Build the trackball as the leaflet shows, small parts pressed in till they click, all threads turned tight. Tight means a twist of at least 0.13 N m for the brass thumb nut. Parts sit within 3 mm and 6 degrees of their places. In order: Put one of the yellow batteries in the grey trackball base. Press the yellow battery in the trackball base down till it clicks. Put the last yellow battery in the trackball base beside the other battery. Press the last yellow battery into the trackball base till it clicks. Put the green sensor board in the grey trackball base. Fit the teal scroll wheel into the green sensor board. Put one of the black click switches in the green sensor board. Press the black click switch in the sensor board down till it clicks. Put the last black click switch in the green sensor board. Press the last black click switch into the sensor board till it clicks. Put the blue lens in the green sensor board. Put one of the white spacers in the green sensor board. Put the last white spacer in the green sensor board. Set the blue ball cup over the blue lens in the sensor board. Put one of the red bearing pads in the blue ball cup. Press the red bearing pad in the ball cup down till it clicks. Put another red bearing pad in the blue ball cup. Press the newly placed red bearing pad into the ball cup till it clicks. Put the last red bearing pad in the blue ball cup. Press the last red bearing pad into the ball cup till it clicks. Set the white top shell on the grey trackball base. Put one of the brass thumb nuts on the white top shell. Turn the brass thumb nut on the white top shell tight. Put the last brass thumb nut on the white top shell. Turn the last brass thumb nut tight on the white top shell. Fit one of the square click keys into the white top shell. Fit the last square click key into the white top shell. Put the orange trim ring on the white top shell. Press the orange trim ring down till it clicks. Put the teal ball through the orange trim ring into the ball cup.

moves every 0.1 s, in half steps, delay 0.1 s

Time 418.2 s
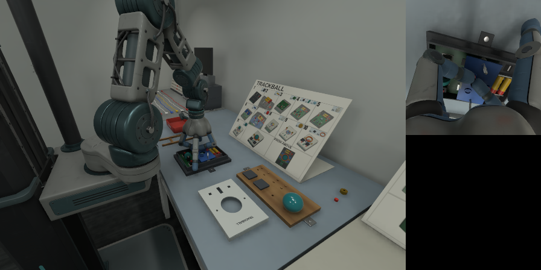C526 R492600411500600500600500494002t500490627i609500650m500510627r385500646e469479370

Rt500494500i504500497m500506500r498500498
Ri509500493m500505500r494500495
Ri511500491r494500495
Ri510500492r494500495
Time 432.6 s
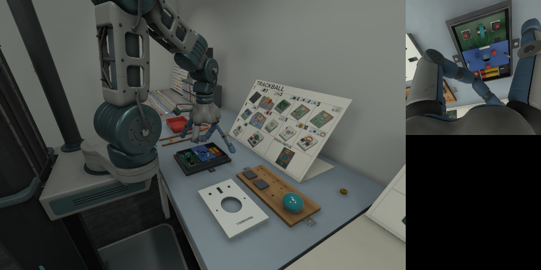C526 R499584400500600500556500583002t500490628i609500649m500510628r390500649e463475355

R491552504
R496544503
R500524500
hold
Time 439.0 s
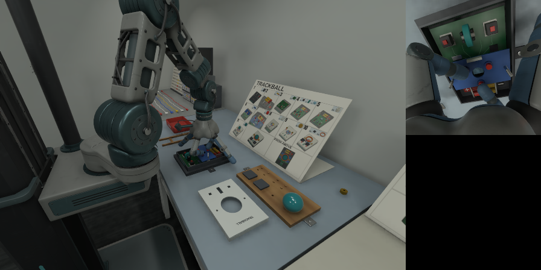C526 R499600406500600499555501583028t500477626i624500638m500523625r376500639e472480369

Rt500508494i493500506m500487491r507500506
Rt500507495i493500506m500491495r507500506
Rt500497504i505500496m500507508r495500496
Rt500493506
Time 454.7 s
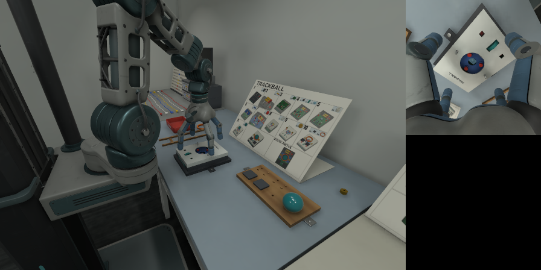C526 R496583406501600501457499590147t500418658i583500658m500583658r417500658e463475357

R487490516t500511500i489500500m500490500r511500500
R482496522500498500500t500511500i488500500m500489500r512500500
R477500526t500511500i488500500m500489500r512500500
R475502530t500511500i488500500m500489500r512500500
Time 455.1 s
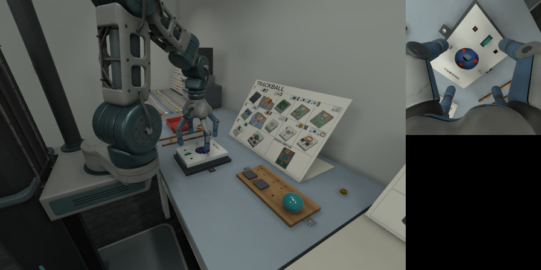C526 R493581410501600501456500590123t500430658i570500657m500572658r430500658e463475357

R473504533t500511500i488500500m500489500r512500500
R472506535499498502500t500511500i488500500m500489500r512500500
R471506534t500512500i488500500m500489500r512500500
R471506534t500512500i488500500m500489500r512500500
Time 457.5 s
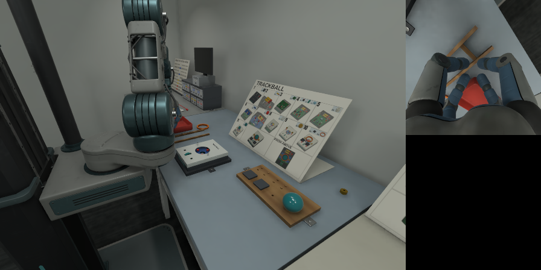C526 R456588454500600500452500588029t500476657i523500657m500524657r477500657e462482394

R473506533
R471506534500498500500
R472504535
R472504535
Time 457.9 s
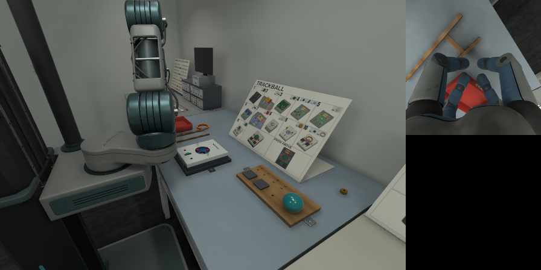C526 R449589461500600500451500587029t500476657i523500657m500524657r477500657e460484401

R472504532
R472506532
R472504535502498501500
R472504535
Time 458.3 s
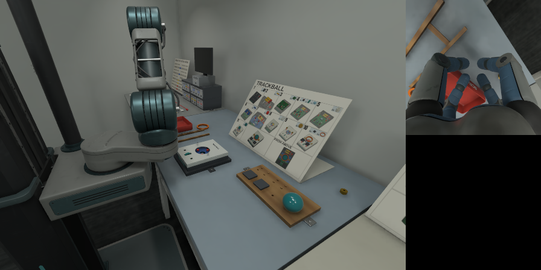C526 R443590469500600500451500587029t500476657i523500657m500524657r477500657e457486408

R472504535
R471506534500498500500e486520527
R471506534
R473504533
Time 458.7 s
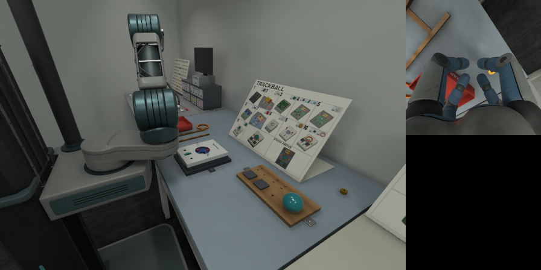C526 R437591476500600500450500586029t500476657i523500657m500524657r477500657e454490415

R473504533
R474506532
R476506528
R481510524500498500500
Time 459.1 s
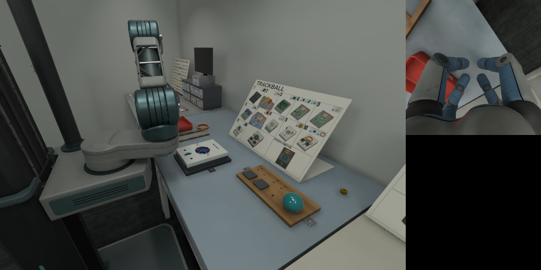C526 R431592483500600500450500586029t500476657i524500657m500524657r477500657e451493421

R487512516
R491516509
R497514505
R499512502
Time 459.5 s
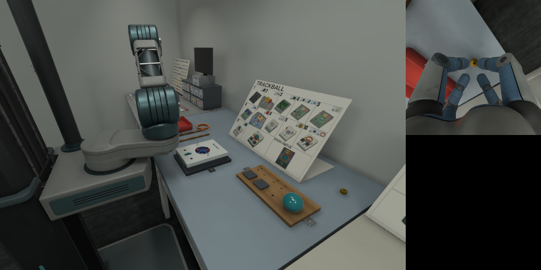C526 R429595486500600500449500586029t500476657i524500657m500524657r477500657e449496426

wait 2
R500500500
hold
R500502500
R497510496
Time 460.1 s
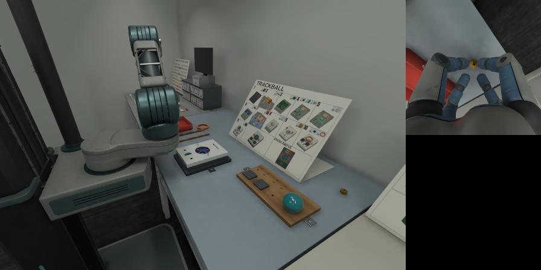C526 R429596486500600500449500586029t500476657i524500657m500524657r477500657e449496426

R497520492
R497524494
R499520497
R499512497
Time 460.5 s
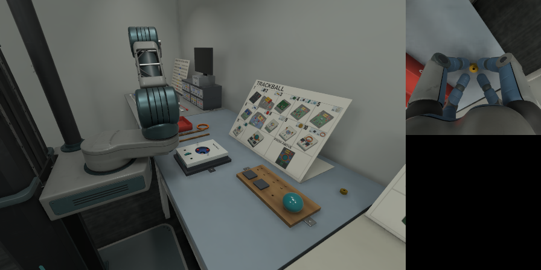C526 R428600485500600500449500586029t500476657i524500657m500524657r477500657e449497427

hold
R500500500
hold
hold
hold
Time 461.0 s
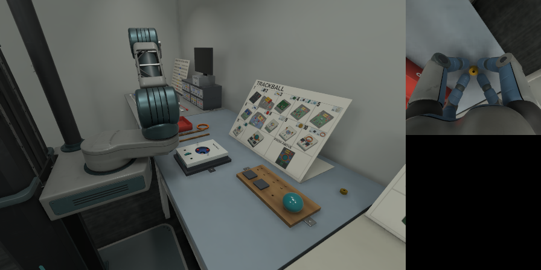C526 R428601485500600500449500586029t500476657i524500657m500524657r477500657e448498427

Rt500505500i496500500m500495500r505500500
hold
Rt500505500i495500500m500495500r505500500
Rt500505500i495500500m500495500r505500500
Rt500505500i495500500m500495500r505500500
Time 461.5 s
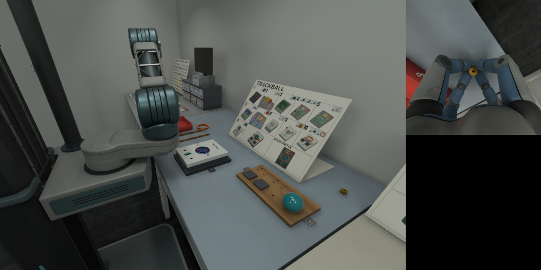C526 R428601485500600500449500586019t500481657i519500657m500519658r481500657e448498427

Rt500499500i498500500m500499500r502500500
Rt500502498i496500497m500495497r504500497
Rt500505497i492500495m500491495r508500495
Ri493500496m500492496
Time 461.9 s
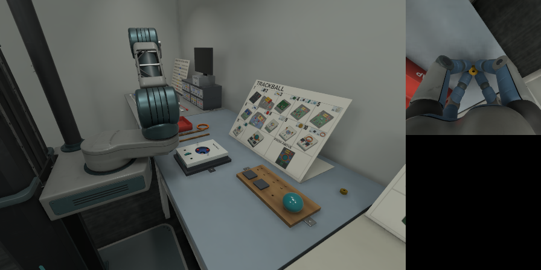C526 R428601485500600500449500586016t500483657i518500657m500517658r483500657e448498427

Rr507500497
hold
hold
hold
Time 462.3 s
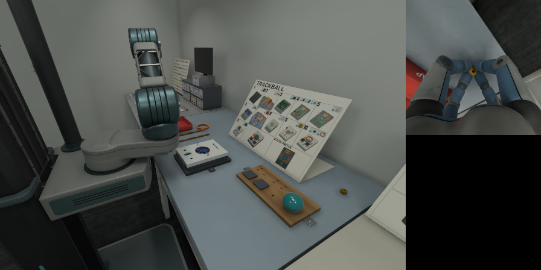C526 R428601485500600500449500586015t500483657i517500657m500517657r483500657e448498427

hold
R500498500
R500496500
R500494500
R500492500
R500488500
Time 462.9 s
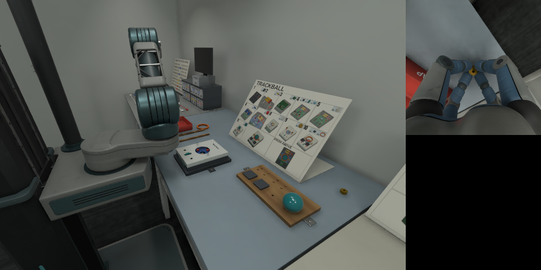C526 R428601485500600500449500586015t500483657i517500657m500517657r483500657e449498427

R500486500
R500488500
hold
hold
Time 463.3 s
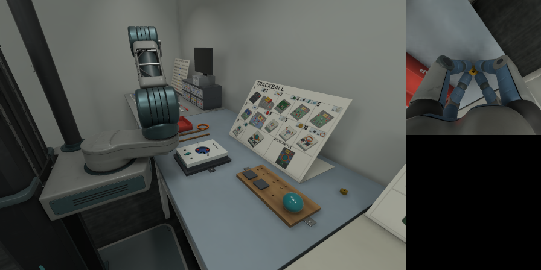C526 R428598485500600500449500586015t500483657i517500657m500517657r483500657e449497426

hold
R506486494500496500500
R513472484500492500500
R533472463500480500500
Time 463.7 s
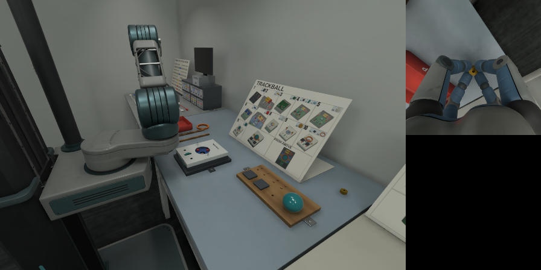C526 R429596485500600500447500585015t500483657i517500657m500517657r483500657e449496426

R553480442500468500500
R567484429500462500500
R570486424500458500500
R571486422498456499500
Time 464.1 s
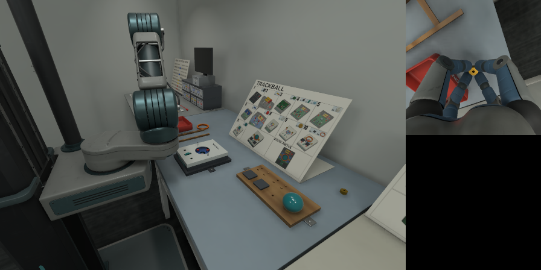C526 R441592472500600501429499570015t500483657i517500657m500517657r484500657e455489414

R573486421498456499500
R573484421498458499500e525476423
R572484420498458499500e520480423
R572484420498456499500
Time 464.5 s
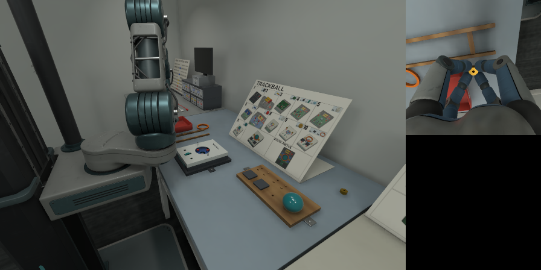C526 R456588455500600501410500544015t500483657i517500657m500517657r484500657e461483398

R572486423500456500500
R574486424500456500500
R573486421498456499500
R571486422498458499500
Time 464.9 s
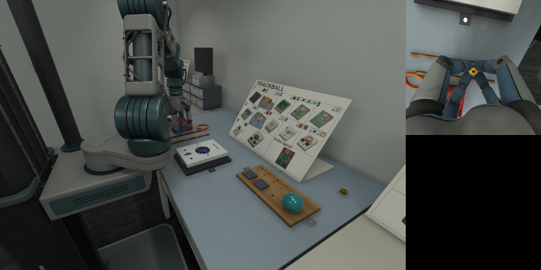C526 R472585439499600501401499512015t500483657i517500657m500517657r484500657e465478382

R571486422498458499500
R569486425498458499500
R561490435498462499500
R541506456498474499500
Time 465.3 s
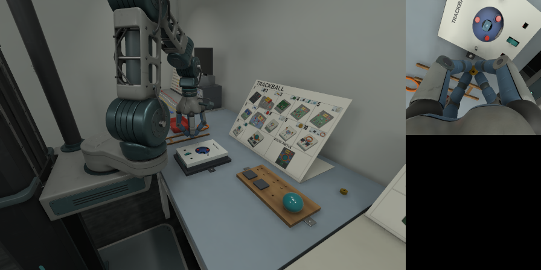C526 R487582422499600500402499481015t500483657i517500657m500517657r484500657e466476368

R522520475498488499500
R509518491501496498500
hold
hold
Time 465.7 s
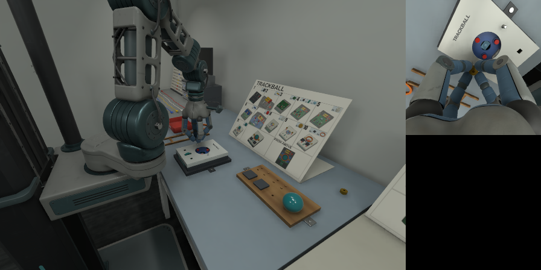C526 R492585418500600500404500472015t500483657i517500657m500517657r484500657e467476366

hold
R500506500498500499500
R500510500
R502512501i494499498r507499497
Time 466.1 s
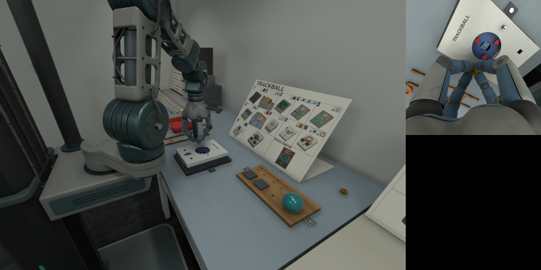C526 R492586418500600500404500472015t500483657i517500657m500517657r484500657e467476366

R502512501
hold
hold
R500500500
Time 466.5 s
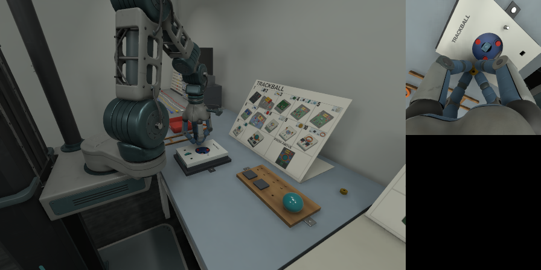C526 R492588418500600500404500472015t500483657i517500657m500517657r484500657e468476368

Ri494499497r506499497
hold
R500506500i494499497r506499497
R500512500
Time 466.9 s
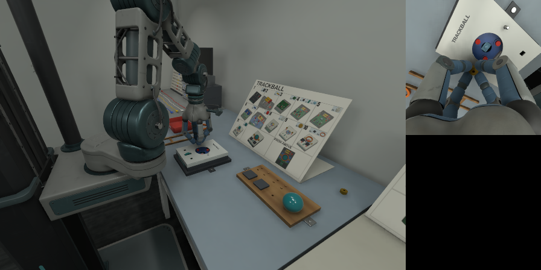C526 R492588418500600500404500472015t500483657i517500657m500517657r484500657e468476368

R500510500499500502500
hold
R500500500500500500500
Ri494499497r507499497
R500500500500508500500
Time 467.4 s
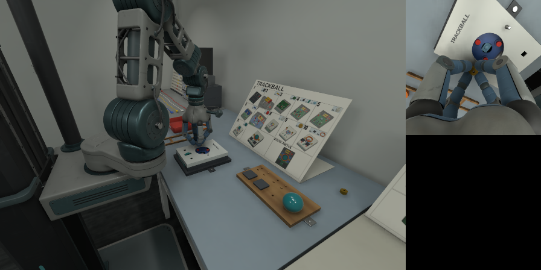C526 R492590418500600499404499472015t500483657i517500657m500517657r483500657e468477369

R500500500500544500500
R500500500500584500500
R500500500500604500500e498506499
R500500500498608499500i494499497r507499497
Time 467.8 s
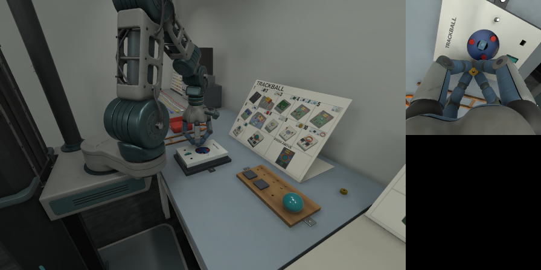C526 R492590418500600500400500504015t500483657i517500657m500517657r484500657e468477369

R500500500498608499500i494499497r506499497
R502502501500608500500i494499497r506499497
R500500500500608500500i494499497r506499497
R500500500500608500500i494499497r506499497
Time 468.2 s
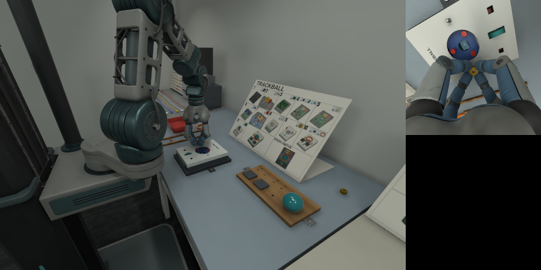C526 R492590418500600499433500575014t500483657i517500657m500516657r484500657e468477369

R500500500500606500500i494499497r506499497
R500500500500606500500i494499497r506499497e496506495
R500500500500608500500i494499497r506499497
R500500500500608500500i494499497r506499497
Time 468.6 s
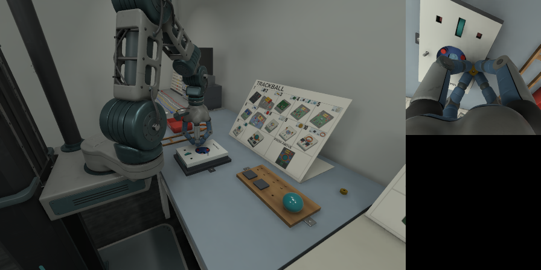C526 R492590418500600499507501600014t500483657i517500657m500516657r484500657e468478369

R500500500500608500500i494499498r506499497
R500500500500608500500i494499498r506499497
R500500500500608500500i494499497r506499497
R500500500500608500500i494499497r506499497
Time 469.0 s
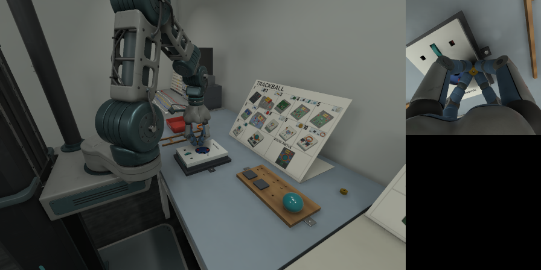C526 R492590418500600500577501564014t500484657i517500657m500516657r484500657e467478369

R500500500500608500500i494499497r506499497
R500500500500606500500i494499497r506499497e496506498
R500500500500606500500i494499497r506499497
R500500500500608500500i494499498r506499497
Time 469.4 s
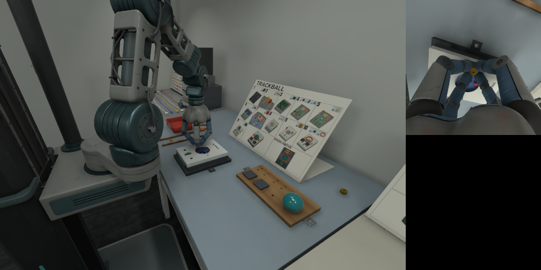C526 R492590418499600499599501490014t500483657i517500657m500516657r484500657e467479368

R502500501500608500500i494499498r506499498
R500500500498608499500i494499498r506499498
R500500500499608497500i494498497r506498497
R500500500501608498500i494498497r506498497e493506496
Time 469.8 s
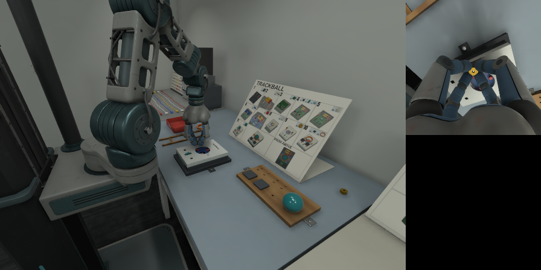C526 R492590418499600499562500421014t500483657i517500657m500516657r484500657e467479368

R501500498500608500500i494498497r506498497
R501500498500600500500i494498497r506498497
R502500501500564500500i494498497r506498497
Ri495498497r506498497
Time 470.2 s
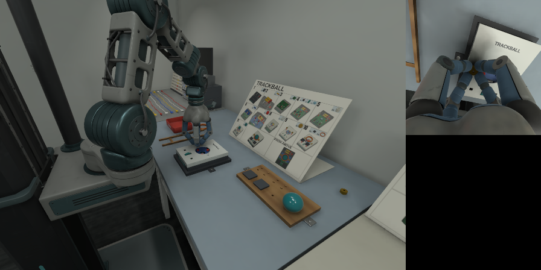C526 R492590418500600499489499401014t500484657i517500657m500516657r484500657e466480368

Ri495498498r506498497
Ri495498498r506498497
R500500500500500500500t500503499i496499498m500495498r505499498
Rt500501499i498500499m500498499r502500499
R500498500t500499500i501500500m500501500r499500500
Rt500497500i503500500m500503500r497500500
Rt500497500i503500500m500503500r497500500
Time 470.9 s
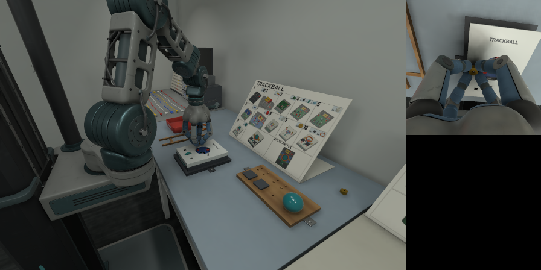C526 R492590418500600500478500402018t500482657i518500657m500518657r482500657e466480368

hold
Rt500498500m500502500r498500500
Ri501500500
R501500498500494500500
R501500498500454500500i501500500m500501500r499500500
R500500500500412500500
